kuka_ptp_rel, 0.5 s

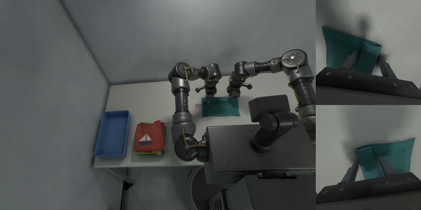R joints 105 6 -124 89 -58 18 85, 533 -86 23, -6 0 -100, -100 2 6, 61. L joints 102 5 -120 87 -63 17 81, 536 75 23, -6 0 -100, 100 -2 -6, 64. Torso joints 634. Base. Camera -182 278 1074, 55 13 -83, 1 -99 -14

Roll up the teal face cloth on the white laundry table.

R: PTP_REL {A1 -0.52, A2 -0.46, A3 -0.30, A4 -1.64, A5 -0.02, A6 0.65, A7 -0.99}
R: GRIP(48.4)
L: PTP_REL {A1 -0.51, A2 -0.53, A3 -0.43, A4 -1.91, A5 0.01, A6 0.89, A7 -1.16}
L: GRIP(50.9)
